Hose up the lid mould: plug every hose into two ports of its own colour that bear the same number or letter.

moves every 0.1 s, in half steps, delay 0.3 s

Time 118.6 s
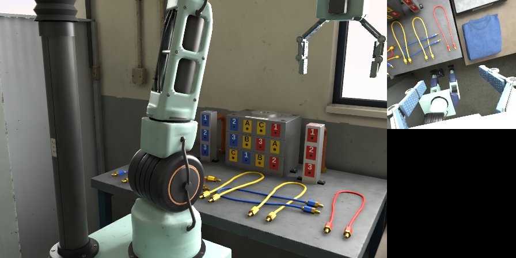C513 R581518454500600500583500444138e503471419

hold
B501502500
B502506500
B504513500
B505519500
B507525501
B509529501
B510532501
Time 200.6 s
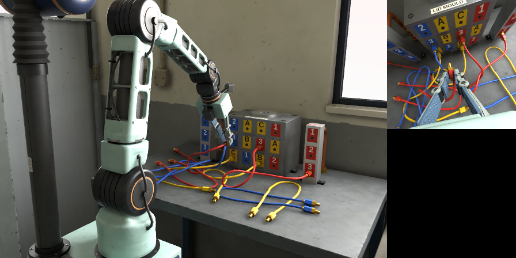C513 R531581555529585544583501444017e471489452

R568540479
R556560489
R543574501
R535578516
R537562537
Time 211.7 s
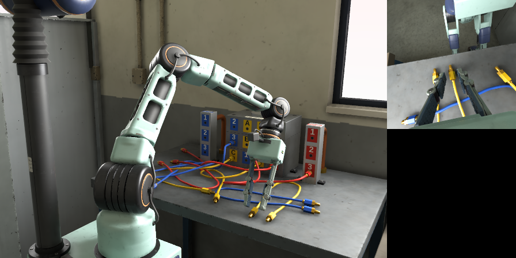C513 R546611493476586456412500548034e486515501

R500500500500500500466
hold
hold
hold
hold
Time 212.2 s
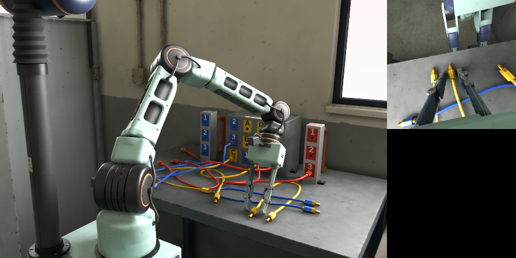C513 R547613493476587456413500549033e486516502

hold
hold
hold
R500488503500492500500
R502476504499484501500
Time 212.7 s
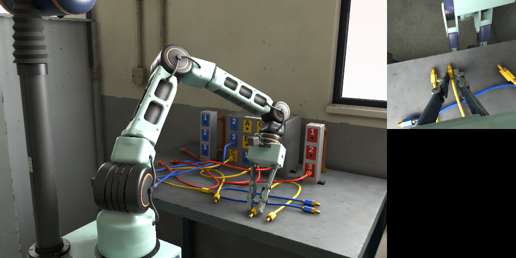C513 R547613493476587456413500549017e486516502

R502466507499478501500
R505462510500474500500
R505458513499468499500
R506456514497466500500
R508458518499464501500
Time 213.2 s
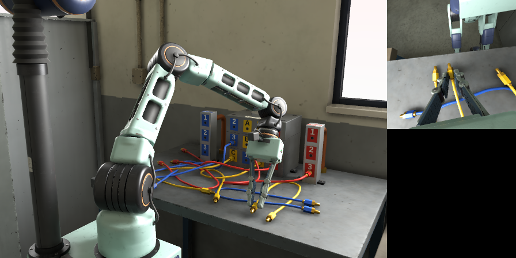C513 R547609494480586454408500540017e484514501

R508462521500464500500
R508466521500464500500
R508470524500462500500
R511474526499462501500
R510476528497462500500
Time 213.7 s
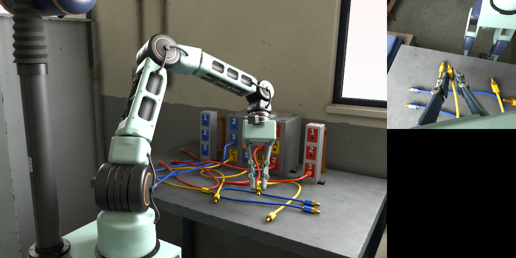C513 R549597498496586449400500508017e477508496

R511480529499464499500
R511482529500464500500
R511484529500462500500
R511486532500462500500
R511486532501462499500
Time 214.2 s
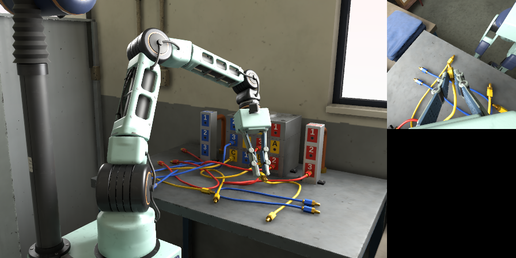C513 R551590506514585450404500473017e473504492

R513488533501462499500
R513490533500462500500
R513492533500464500500
R511492535500464500500
R511492532501462499500
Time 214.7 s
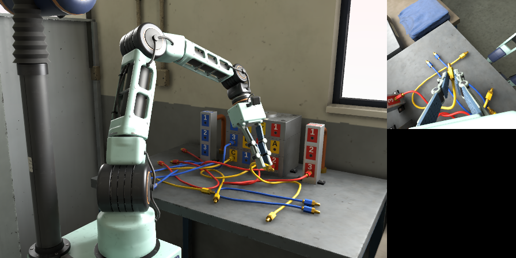C513 R555586515531585458420500440017e469501488

R511494535501462499500
R511494535501462499500
R511496535499462499500
R511496535500462500500
R511496535500462500500
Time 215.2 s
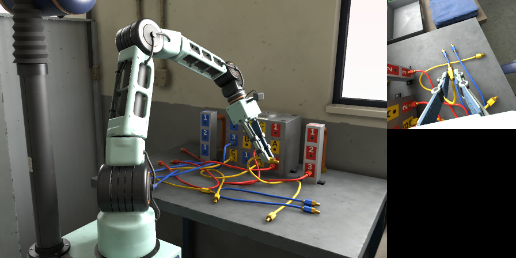C513 R558584524545585471445500416017e468498483

R511496535501462499500
R510498534501464499500
R511500532500462500500
R511500532500462500500
R508500532501464499500
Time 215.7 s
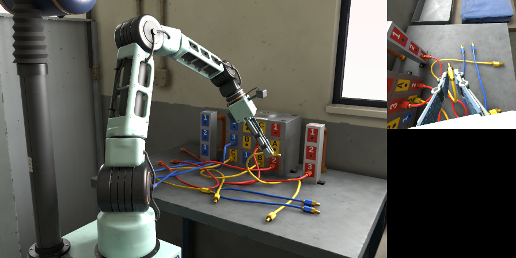C513 R561583534553584488478500402017e469496479

R508502532501462499500
R510502531501462499500
R508504529500462500500
R507506528500464500500
R505508527503464500500
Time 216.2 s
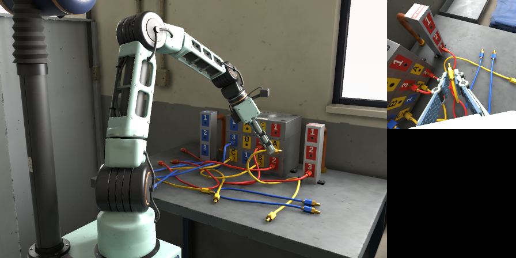C513 R564583542554584507514499401017e471495475

R504508525503462500500
R505510524500462500500
R504512522500462500500
R504514520501462499500
R504512517501464499500
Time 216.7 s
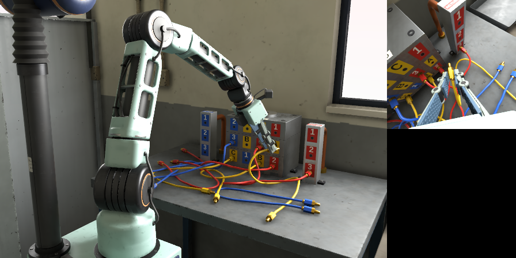C513 R566585550549583526547500412017e476494471

R502512515500466500500
R501512514500470500500
R499510510500476500500
R500508508500482500500
R505504513500490500500
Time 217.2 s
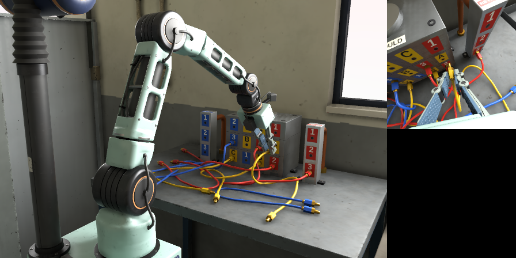C513 R567589555538583541574499433017e484495469

R511500515
R512500516
R512500516
R512500516
R509500514
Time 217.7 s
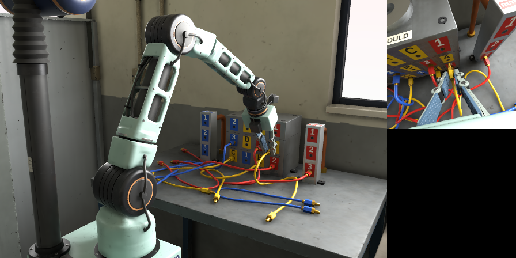C513 R568590558532583546582499443017e489496469

R507500510
R506500508503500500500
hold
hold
R511500515
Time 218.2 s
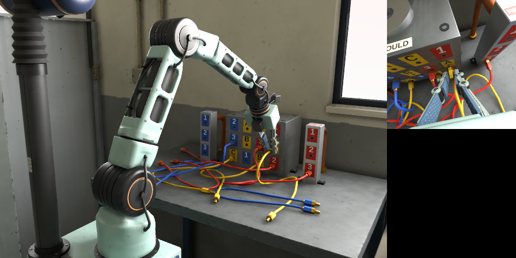C513 R570590561532583545583499444017e491498472

R517500523
R520500529
R523500532
R526500537
R527498538
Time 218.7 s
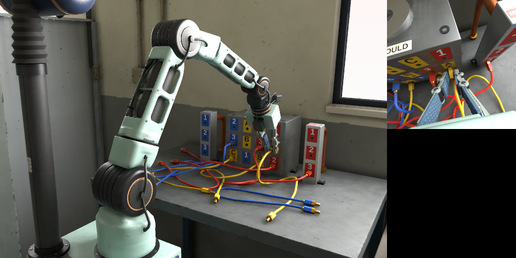C513 R571590563531584545583500444017e492498473

R523496532
R518496528
R511498515
R503498503
R498498496
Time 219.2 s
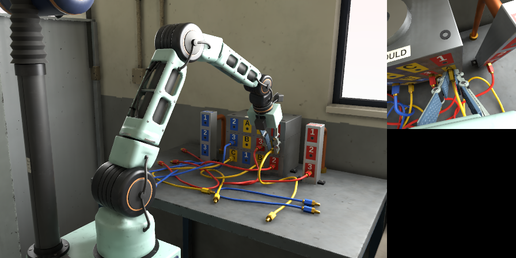C513 R572591564529585544583500444017e494500475

R494496492
R494496492
hold
hold
R499498499500500500500
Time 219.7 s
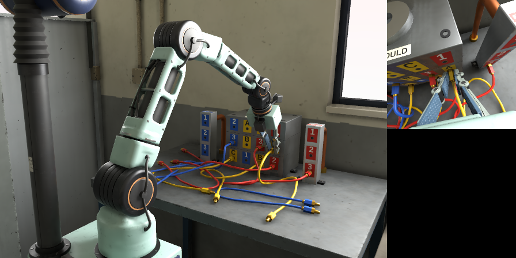C513 R572591564532583546583500444017e492499473

hold
hold
hold
R500500500
hold
hold
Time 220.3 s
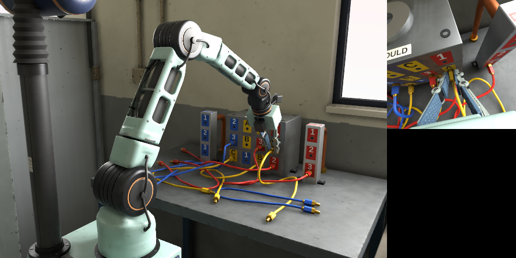C513 R572591564532583547583500444017e492499473

hold
R499498499500500500513
R497498494
R494498492
R497498494
R497496497500502500500
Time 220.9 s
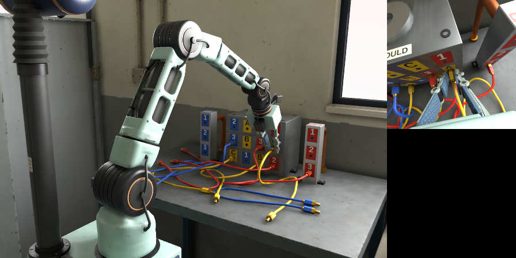C513 R572590564532583547583500444023e492499473

R497478494499510501500
R494460489497520500500
R496456478497528500500
R501464466499532501504
R509472454499536501500
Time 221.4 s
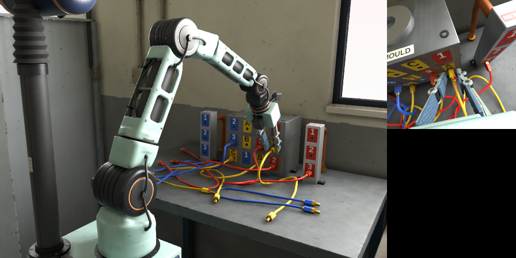C513 R571587562534583545580500439030e490498472

R512480446499538501500
R512490437499538501500
R516498433499536501500
R517504429499538501500
R518510424499538501500
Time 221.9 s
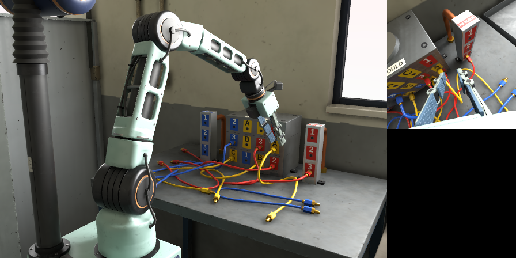C513 R572579551545584531556500417034e481494470

R517516423499538501500
R517520423499538501500
R517528423499538501500
R518532421499538501500
R518536424500538503500
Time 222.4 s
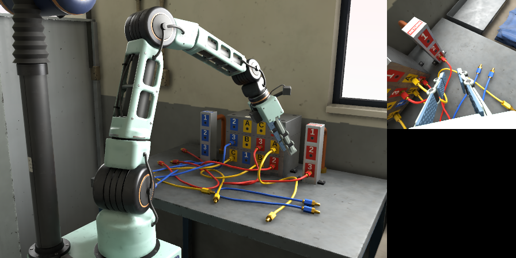C513 R577581531552584513524500403034e477493467

R515540427500538503500
R515542430499538501500
R513540439499536501500
R510538444500536503500
R509538449500536503500
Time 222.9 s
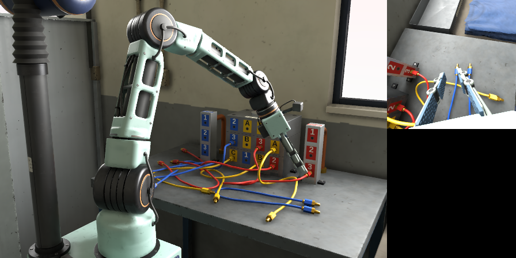C513 R581591510552585494488500401034e478494469

R508534459499530501500
R507528471499522501500
R504514484500512500500
hold
hold
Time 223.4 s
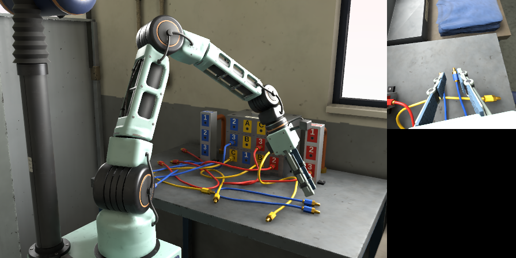C513 R584601496546586479458500409034e481497477

hold
R497522503
R492542506
R490546507
R490536505
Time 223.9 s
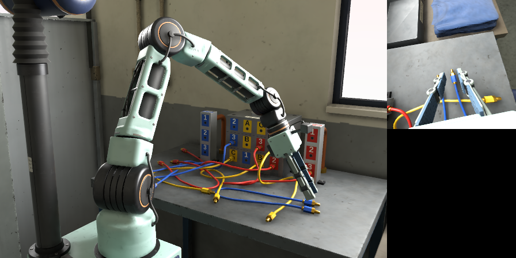C513 R584602495545586477455500411034e482498479

R493526502
R497520500
R500510500
hold
hold
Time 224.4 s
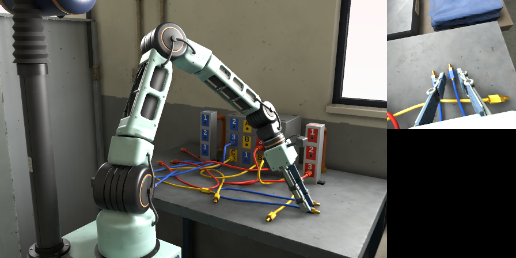C513 R582612496545586477455500411034e483501484

R500500500500500500466
hold
hold
hold
hold
hold
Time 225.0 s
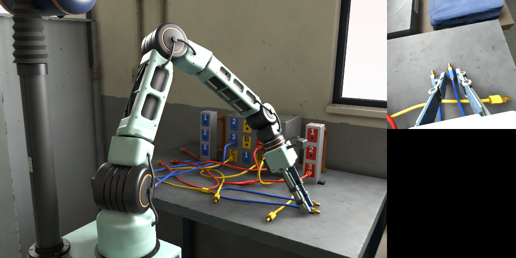C513 R582613496545586477455500411021e483502485

hold
hold
hold
hold
R492490506500496500500
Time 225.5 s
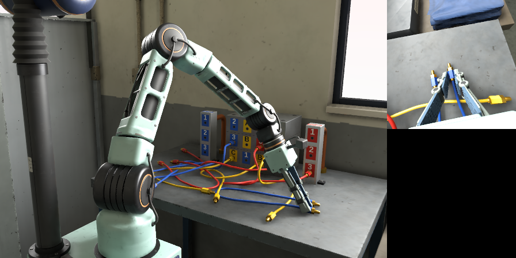C513 R582613496545586477455500410017e483502485

R481478512500492500500
R463460520500484497500
R447446528498478496500
R438438532497476497500
R438440532497476497500
R438444535498474496500
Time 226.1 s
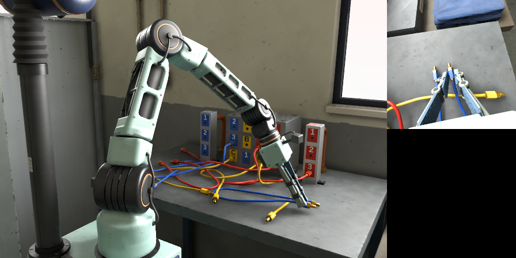C513 R578608498547586480461500408017e479498480

R435448535500472497500
R432456535499470499500
R433466534499468499500
R435476532499468499500
R438486530500466500500
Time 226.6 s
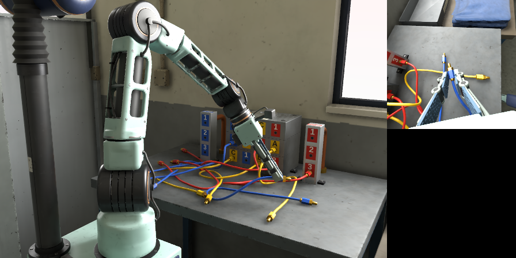C513 R561592508554584492486500401017e469490459

R443490529500466500500
R447492531500466500500
R456494533501468501500e513502463
R462494536501468501500e516502471
R469496540500468503500e511502485
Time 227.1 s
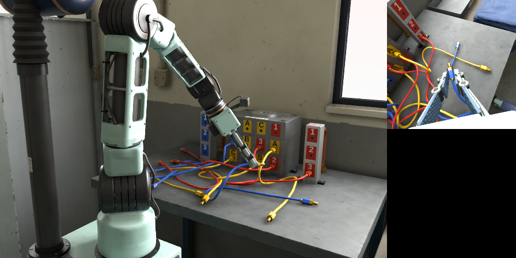C513 R543586516556583509517499402017e470488439

R475496545499468501500
R481498553500466500500
R487498559501466501500
R493500564501466501500
R496502572501466501500
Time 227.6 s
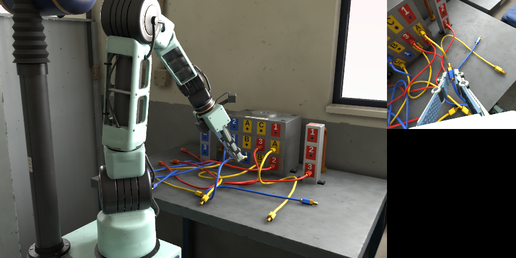C513 R533584527550583525547499412017e472489434

R502512578500468500500
R508518580500468500500
R513528583501470499500
R519540574501476499500
R522562556501486499500
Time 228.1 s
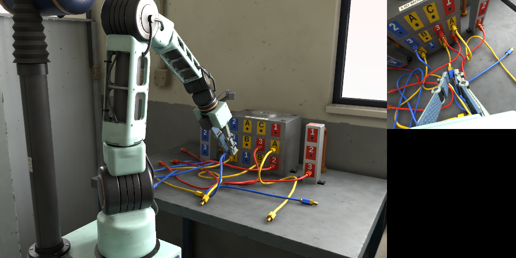C513 R531585545539583540572500430017e468488447

R523576540
R530566544
R538546551
R533526544
R521510533
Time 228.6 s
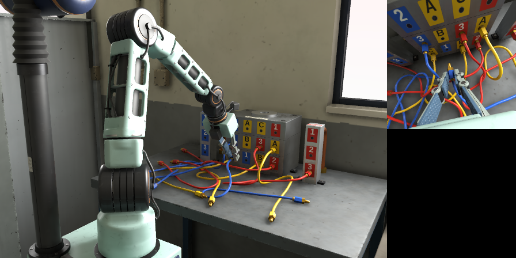C513 R537599563532583546583499444017e467494473

R512500522
R511500515
R506500508
hold
hold
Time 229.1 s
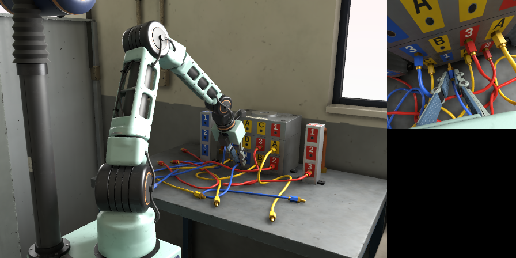C513 R544605574532583546583499444017e472500485

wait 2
R501500501
R503500506
R507500510
R509500514
R509500514
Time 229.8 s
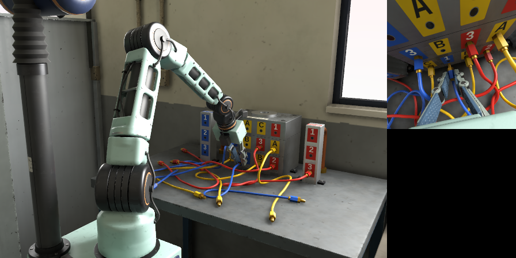C513 R545605575532583546583499444017e473501486

R509500514
R507500510
hold
hold
R512500516
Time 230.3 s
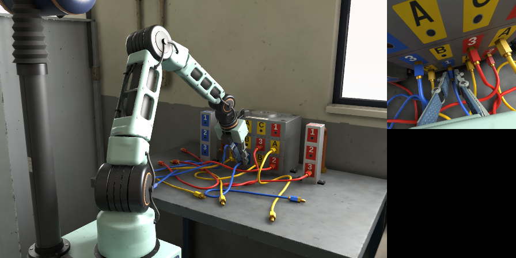C513 R547605577532583545583499444017e474502489

R518500525
R521500530
R523498534
R526498537
R529496540
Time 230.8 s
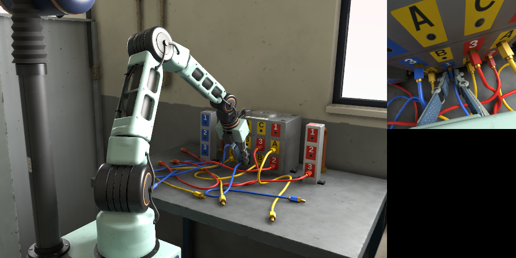C513 R548606578531584545583499444017e475503490

R524496536
R520496529
R511496515
R501496501
R497496494
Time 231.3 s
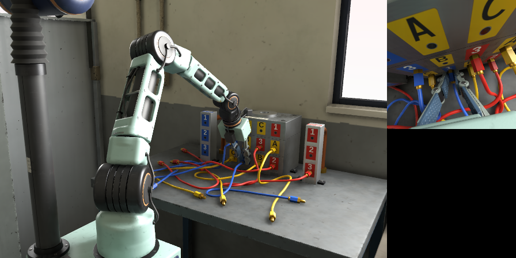C513 R549606581530585543583499444017e476506493

R494496492
R494496492
hold
hold
R499498499500500500500
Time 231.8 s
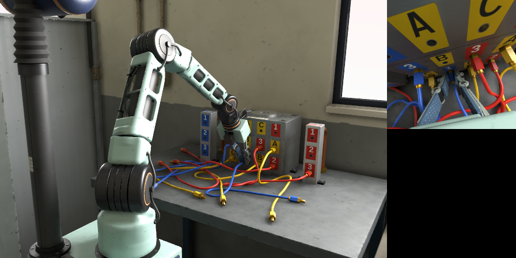C513 R549606581532583546583499444017e475504491

hold
hold
hold
R500500500
hold
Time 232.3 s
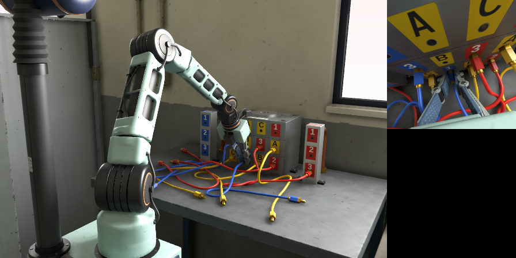C513 R549606581532583546583499444017e476504491

hold
hold
R499498499500500500513
R497498494
R494496492
R495498493
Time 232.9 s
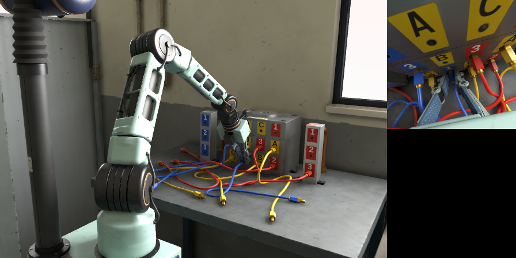C513 R549606581532583546583499444017e476504491

R497496494499502501500
R493482490499512501500
R487466482500520500500
R479458473500528500500
R479456464499534501504
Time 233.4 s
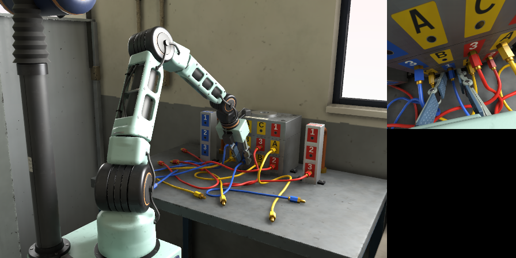C513 R548605579532583545582499442030e475503490

R476452467497536500500
R475450469497538500500
R476450470499538501500
R479452467500538500500e435512503
R483462465499538499500e440518510
